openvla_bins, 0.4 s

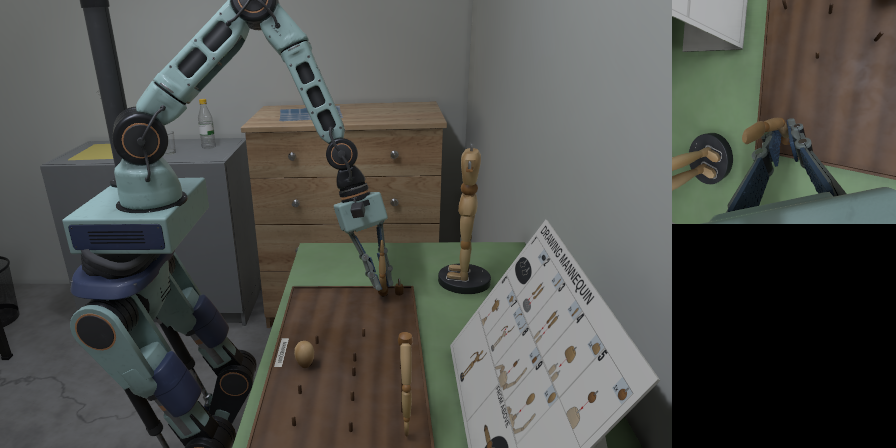R 98 118 1181, 30 95 12, -93 32 -17, 14. Base. Camera 630, -4 -92 -38

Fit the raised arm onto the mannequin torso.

127 82 109 128 133 129 0 128 128 128
